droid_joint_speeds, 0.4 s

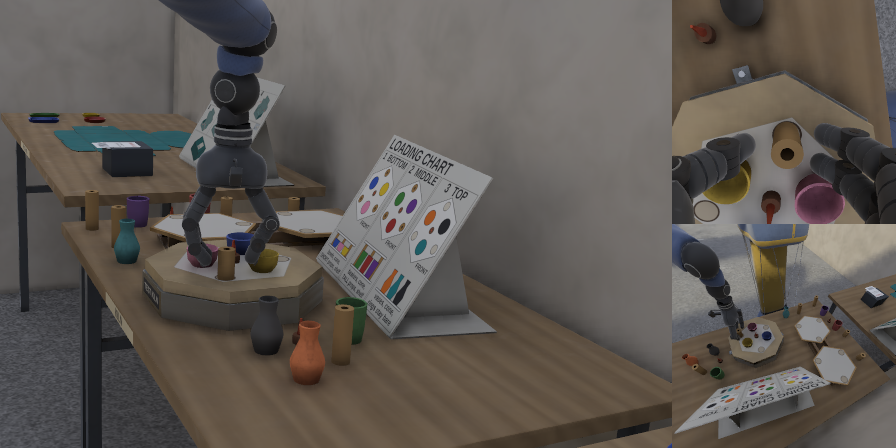R joints 91 68 -112 116 -70 -9 -26, 591 -460 111, 0 0 -100, -95 31 0, 52, tips 0 -38 176, 15 37 178, -15 36 178. Torso joints 764. Base. Camera 152 -1707 507, 44 86 -25, 90 -43 7

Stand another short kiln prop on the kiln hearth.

[0.03, 0.01, 0.02, 0.02, -0.04, 0.02, 0.01, 0.59, 0.000, 0.000, 0.000, 0.000, 0.000, 0.000, 0.000, 0.000, 0.000, 0.000, 0.000, 0.000, 0.000]
